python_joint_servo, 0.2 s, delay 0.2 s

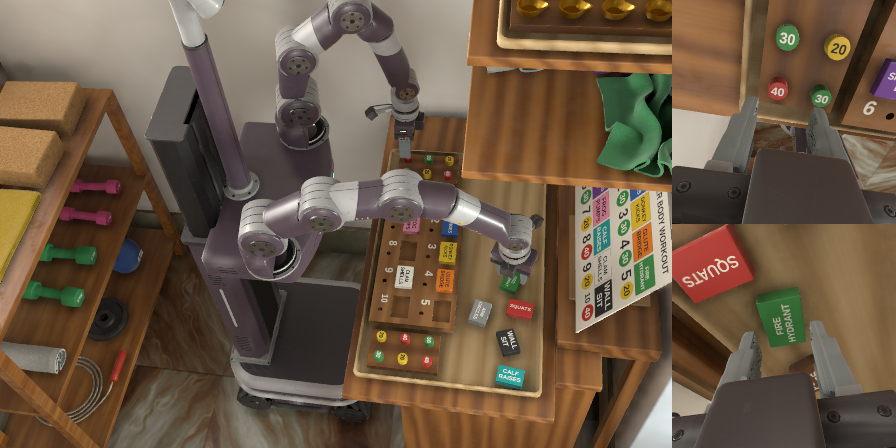R joints -7 59 11 57 12 50 109, 603 -88 838, 5 16 -99, -94 34 1, 47. L joints 15 7 34 123 1 17 -17, 312 256 873, -1 -1 -100, 0 -100 1, 47. Torso joints 667. Base. Camera 514 -1093 2443, -18 56 -81, 98 17 -10
right.servo_j([-0.121, 1.031, 0.185, 0.999, 0.206, 0.867, 1.905])
right.gripper.move(0.047)
left.servo_j([0.268, 0.119, 0.587, 2.141, 0.022, 0.300, -0.290])
left.gripper.move(0.047)
torso.move(0.667)
base.move(0.000, 0.000, 0.000)

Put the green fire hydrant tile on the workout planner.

right.servo_j([-0.123, 1.038, 0.186, 0.996, 0.206, 0.864, 1.906])
right.gripper.move(0.054)
